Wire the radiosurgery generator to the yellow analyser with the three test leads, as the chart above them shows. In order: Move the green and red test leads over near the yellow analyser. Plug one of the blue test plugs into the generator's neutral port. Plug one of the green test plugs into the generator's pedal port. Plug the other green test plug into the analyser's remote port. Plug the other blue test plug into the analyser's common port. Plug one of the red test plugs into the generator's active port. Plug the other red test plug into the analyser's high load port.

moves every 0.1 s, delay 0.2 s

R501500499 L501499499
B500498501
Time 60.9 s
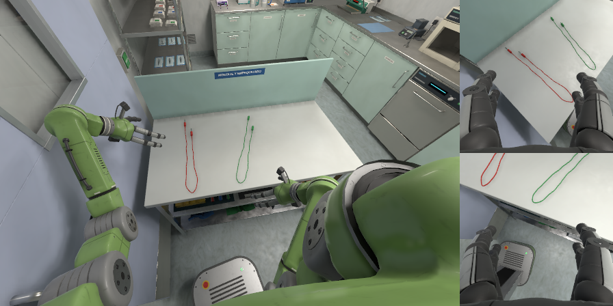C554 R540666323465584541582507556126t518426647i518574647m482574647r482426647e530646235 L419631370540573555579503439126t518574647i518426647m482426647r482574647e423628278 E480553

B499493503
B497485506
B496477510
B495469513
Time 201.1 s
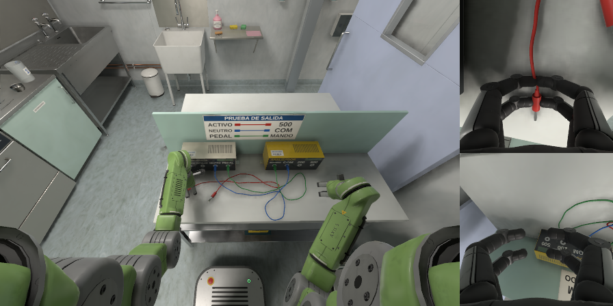C552 R607668331532582548406532508030t518477630i518523630m482523631r482477631e548650242 L450708349500600500534500406000t519505628i518494628m482489627r482512627e450648272 E500552

L500480498t499480484
L499472499500503500500
L499470499500507500500
L500478499500512500500t501480484
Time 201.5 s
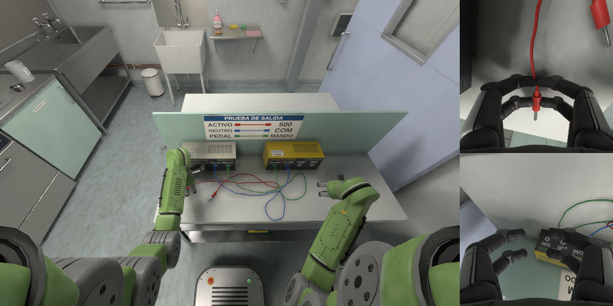C552 R607668330532582548406532508030t518477630i518523630m482523631r482477631e548650242 L450703349500600500533500406000t518505628i518495628m482489627r482512627e450648272 E500552

L500490499500517500500
L499497499499519500500
L498499499499519500500
L499498499500519500500
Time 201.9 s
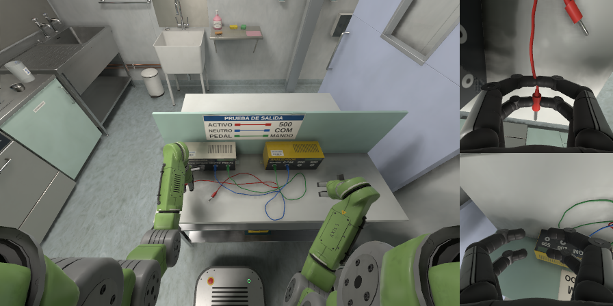C552 R607668331532582548406532508030t518477630i518523630m482523631r482477631e548650242 L450696349500600500513500401000t519506628i518495628m482489627r482512627e450646273 E500552

L500498498500519500500
L500498498500519500500r500470476
L499498498500519500500
L499498499500518500500
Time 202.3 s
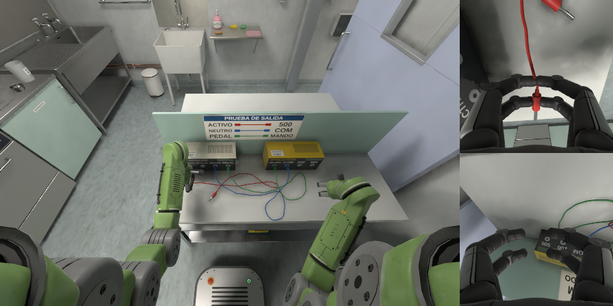C552 R607668330532582548406532508030t518477630i518523630m482523631r482477631e548650242 L450695349500600500485500401000t519506628i518495628m482489627r482512627e450646273 E500552

L499498499500518500500
L499498499500519500500
L499498499500519499500
L499498498500519499500
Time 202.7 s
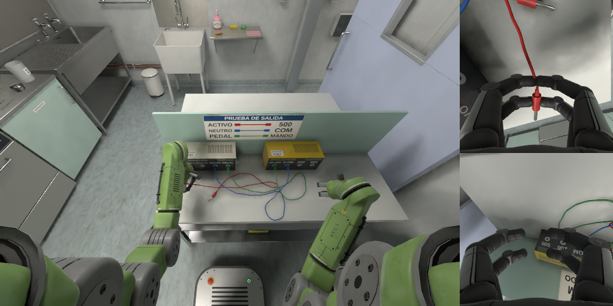C552 R607668331532582548406532508030t518477630i518523630m482523631r482477631e548650242 L450694349500600500458500409000t519506628i518495628m482489627r482512627e450646273 E500552

L499499498500519500500
L499498499500519501500t499479483
L500498499500519500500
L500498499500519500500
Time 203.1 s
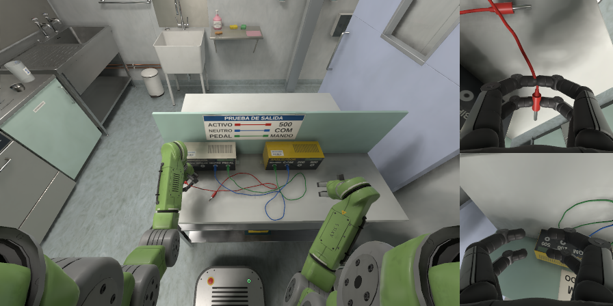C552 R607668331532582548406532508030t518477630i518523630m482523631r482477631e548650242 L449694348500600500434500425000t519506628i518495628m482489627r482512627e450645273 E500552

L499498498500518500500t501479483i500532470
L499498498500518500500
L499498498500519500500
L499498499500519500500i500533469
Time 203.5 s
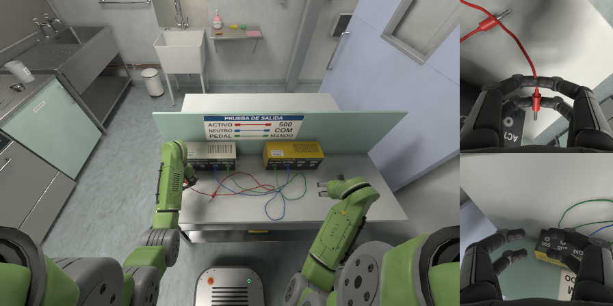C552 R607668331532582548406532508030t518477630i518523630m482523631r482477631e548650242 L449693348500600499416500446000t518505628i518496628m482489627r482512627e450645273 E500552

L499498499500519500500
L499498499500519500500
L499498499500519500500
L499501502500517500500
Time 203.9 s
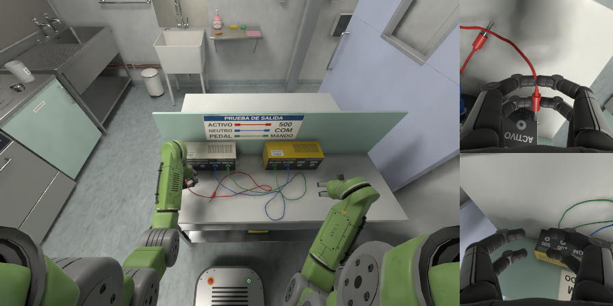C552 R607668331532582548406532508030t518477630i518523630m482523631r482477631e548650242 L449693348500600499404499473000t519506628i518495629m482489627r482512627e450644272 E500552

L499505507500516500500
L500509511500511500500
L500511515
L500509511
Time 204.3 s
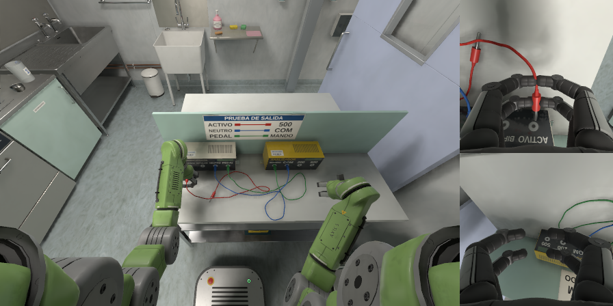C552 R607668331532582548406532508030t518477630i518523630m482523631r482477631e548650242 L449694350499600499400499498000t519506628i518495629m482489627r482512627e450643274 E500552

hold
L499500499501500500500
hold
hold
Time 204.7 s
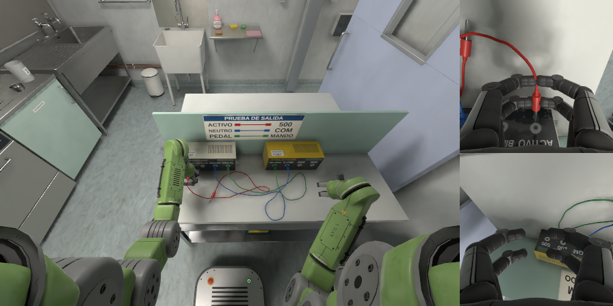C552 R607668330532582548406532508030t518477630i518523630m482523631r482477631e548650242 L449697354499600499400499499000t519506628i518495629m482489627r482512627e450643277 E500552

L500499499
hold
hold
L500500505501500499500
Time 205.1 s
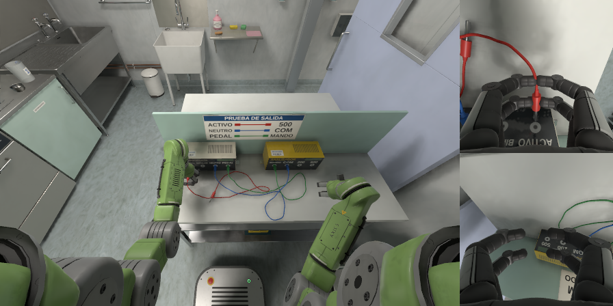C552 R607668331532582548406532508030t518477630i518523630m482523631r482477631e548650242 L449697354499600500400499499000t519506628i518495629m482489627r482512627e450643278 E500552

L500501511
L499501513
L499500511
L499499510
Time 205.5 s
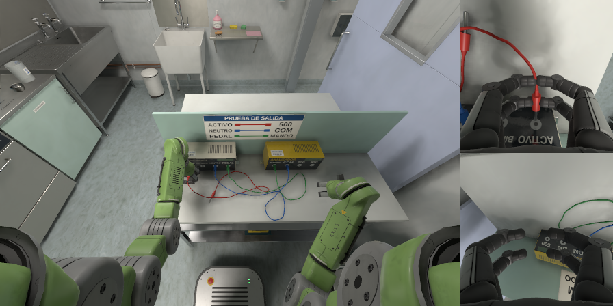C552 R607668331532582548406532508030t518477630i518523630m482523631r482477631e548650242 L449698358500600500400500499000t519506628i518495629m482489627r482512627e450642280 E500552

L500499509
L500499505
hold
hold
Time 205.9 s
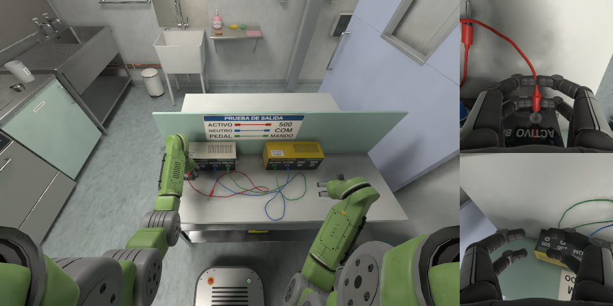C552 R607668330532582548406532508030t518477630i518523630m482523631r482477631e548650242 L449698362500600500400500499000t519506628i518495629m482489627r482512627e449640284 E500552

L500500505
L500500510
L500499513
L500499514
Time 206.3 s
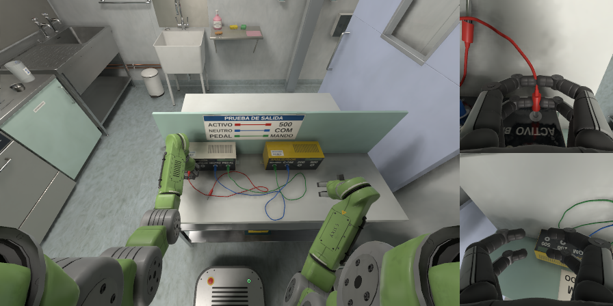C552 R607667331532582548406532508030t518477630i518523630m482523631r482477631e548650242 L449698364500600501400500499000t519506628i518495629m482489627r482512627e450639286 E500552

L499499515501500500500
L499499515
hold
hold
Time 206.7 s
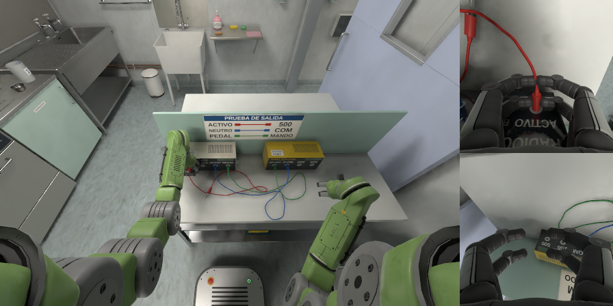C552 R607667331532581548406532509030t518477630i518523630m482523631r482477631e548650243 L449698369501600501400501498000t519506628i518495629m482489627r482512627e449637292 E500552

L499499506
L500498502
L500499499
L500499496
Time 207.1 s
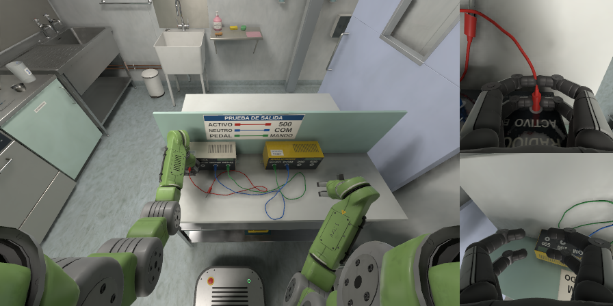C552 R607667331532581548406532509030t518477630i518523630m482523631r482477631e549650244 L449698369501600501400501498000t519506628i518495629m482489627r482512627e449637292 E500552

hold
hold
hold
L500499498t499482486i500530473m500527480r500473480
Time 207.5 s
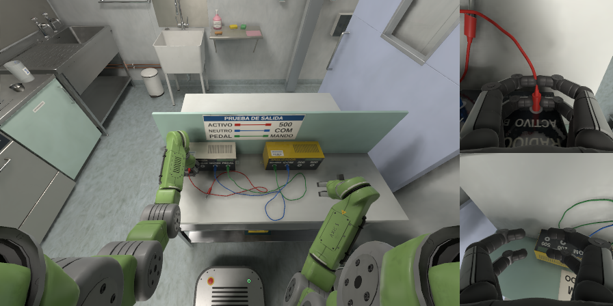C552 R607668330532582548406532508030t518477630i518523630m482523631r482477631e548650242 L449698367500600501400500499000t519506628i518495629m482489627r482512627e449638288 E500552

L500499499t499494494i500515488m500514491r500485491
Lt500509501i500493499m500497501r500502501
Lt500515502i500483501m500490503r500509503
Lt500516503i500480502m500489503r500511503
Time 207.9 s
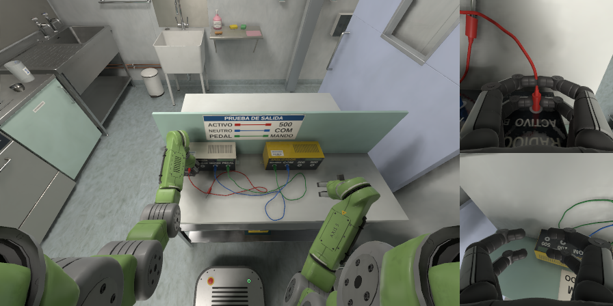C552 R607667330532582548406532508030t518477630i518523630m482523631r482477631e548650242 L449698367500600501400500499000t518507628i518496629m482489627r482512627e449637289 E500552

Li500483501m500489503r500510503
Lt500503501i500493501m500496501r500504501
R498500499 L500497498i500499500
R492501500499496499500 L500490493t500501500i500501500m500499500r500501500
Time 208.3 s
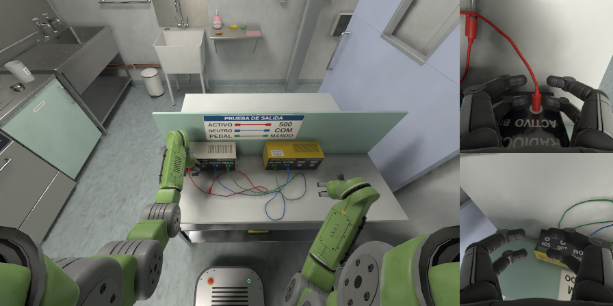C552 R607668330532582548406532508030t518477630i518523630m482523631r482477631e548650242 L449698367500600501400500499030t518522630i518477630m482478631r482522631e449637289 E500552

R485502501498491497500 L499481487t500501500i500501500
R477504502498487496500 L497473482m500499500
R471505503498484495500 L493470478502500501500
R468505504498483495500 L483473476506500502500
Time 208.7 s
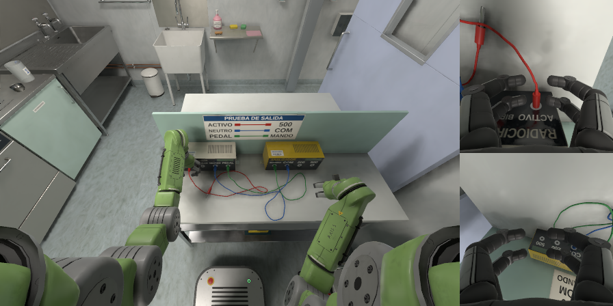C552 R602668331530582549406535500030t518477630i518523630m482523631r482477631e548650241 L448692364500600501400500499030t518523631i518477630m482477631r482523631e449638286 E500552

R468505505498482495500 L472477475509500503500
R468505505498482495500 L464482475512500504500
R468506504498482495500 L459486476514500505500
R469506505498482495500 L457488476514500506500r500499500
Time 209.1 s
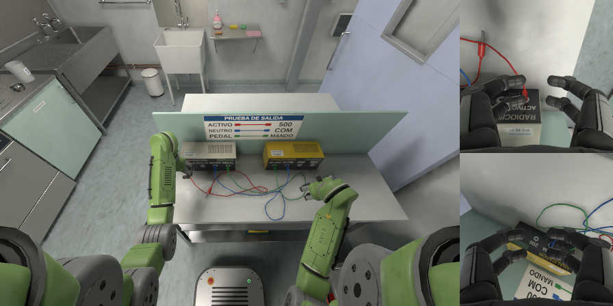C552 R589671334523581553413541475030t518477630i518523630m482523631r482477631e546650236 L440681354497599512400497499030t518523631i518477630m482477631r482523631e448642275 E500552

R469506505498482495500 L457488476513500506500
R469506505498482495500 L458488477512500507500
R469506505498482495500 L458488477510500509500
R469506504498482495500 L458488477508499510500
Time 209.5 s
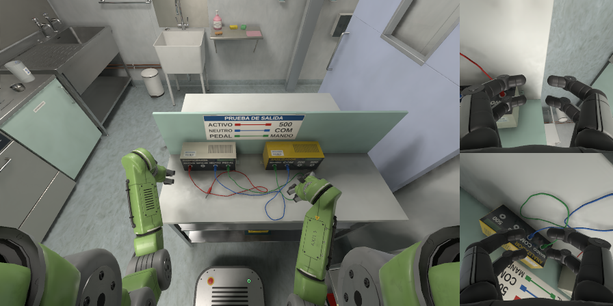C552 R575674337516582555426547451030t518477630i518523630m482523631r482477631e546649233 L421676345490594532401490498030t518523631i518477630m482477631r482523631e447646258 E500552

R469506504497482495500 L459488478507499510500
R470505504497482495500 L461488479507499510500
R470505505497483495500 L465489481506499509500
R470506504497483496500 L473492485504499507500
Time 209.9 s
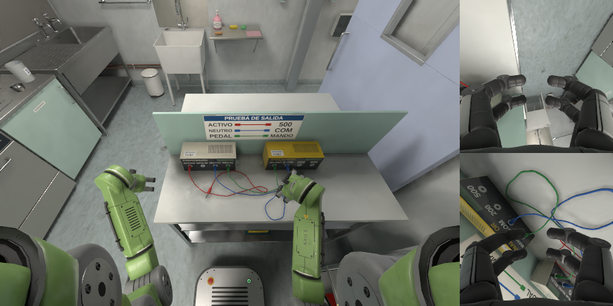C552 R561677339508583555446550432030t518477630i518523630m482523631r482477631e548649232 L403671337477587544403477495030t518523631i518477630m482477631r482523631e448648248 E500552

R470505504497482496500 L482494490503499505500
R470505504496482495500 L491497494
R471505504496482495500
R471505504496482496500
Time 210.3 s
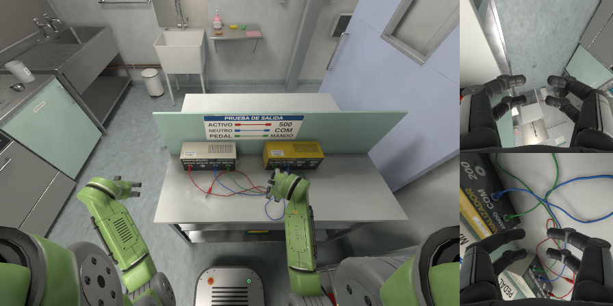C552 R548679341500586552469549418030t518477630i518523630m482523631r482477631e549650235 L392667331470582549405469492030t518523631i518477630m482477631r482523631e451649243 E500552

R471505504496483496500
R471505503496483495500
R471504503496482495500
R471504503496482496500
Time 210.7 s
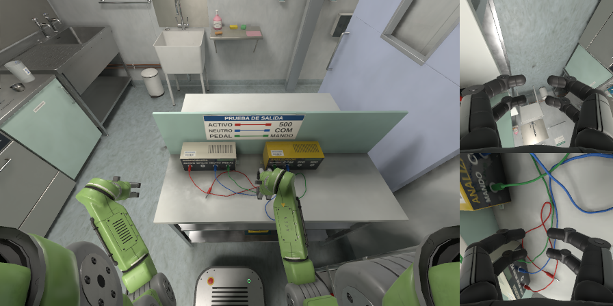C552 R535682343494589545496545411030t518477630i518523630m482523631r482477631e549650241 L392668331469582549405469492030t518523631i518477630m482477631r482523631e451649243 E500552

R471505503495483496500
R471505503495483495500
R472504503495482495500
R472504502495483496500
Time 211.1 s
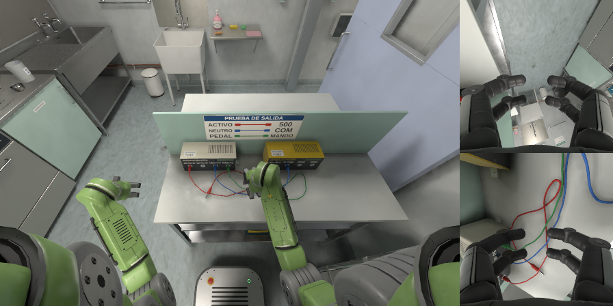C552 R522684345490593536522538410030t518477630i518523630m482523631r482477631e548649249 L392668331469582548405469492030t518523631i518477630m482477631r482523631e451649243 E500552

R472505502495483496500
R472505502495483495500e487497522
R472504502495483495500e486496523
R472504502494483495500e485494522
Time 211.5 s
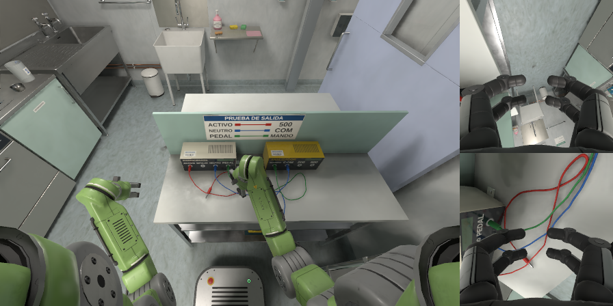C552 R510687346489596526548528417030t518477630i518523630m482523631r482477631e544647259 L392667331469582548405469492030t518523631i518477630m482477631r482523631e451649243 E500552

R472504502495483495500
R472505502495483496500
R472505502494483496500
R472504502495483495500
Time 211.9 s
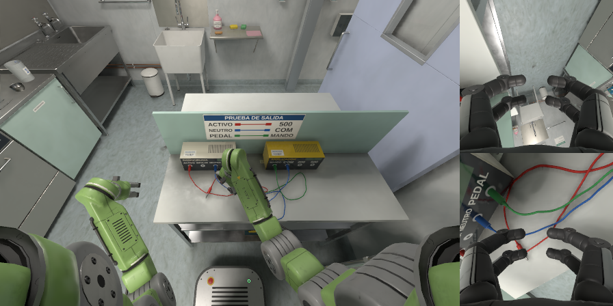C552 R497689347491598516569517430030t518477630i518523630m482523631r482477631e537644268 L392667331469582548405469492030t518523631i518477630m482477631r482523631e451649243 E500552

R472504502495483495500
R473504502495484496500
R475504502496485496500
R481503501497488497500
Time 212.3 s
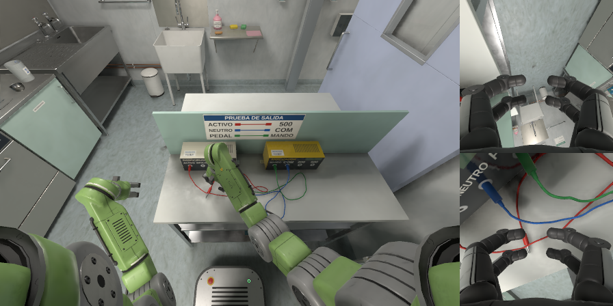C552 R485691348496600505586506449030t518477630i518523630m482523631r482477631e528639278 L392667331469582548405469492030t518523631i518477630m482477631r482523631e451649243 E500552

R488501500498492498500 L501499499
R495500500499496500500
hold
hold
